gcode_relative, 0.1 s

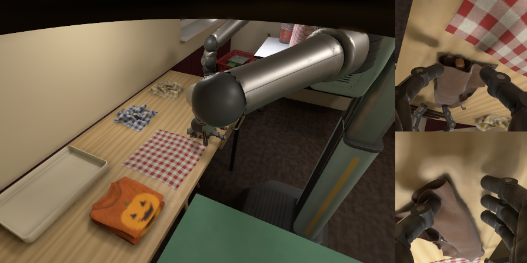R 510 -71 807, -22 25 -94, -97 -11 20, 45, tips 0 -32 145, 23 30 147, 0 30 147, -23 31 147. L 457 172 822, 17 -40 -90, 89 45 -3, 40, tips 0 31 145, 23 -98 133, 0 -27 147, -23 -101 131. Base. Camera 173 842 1446, 32 -70 -64, -91 -42 1

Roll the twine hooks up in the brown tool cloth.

T1 G91 G1 X0.0 Y0.0 Z0.0 A0.0 B0.0 C0.0 S46.7
T2 G91 G1 X-0.2 Y-0.7 Z-2.4 A-0.3 B0.0 C0.3 S31.6
T2 M100 (thumb) 0.0 -1.2 0.0
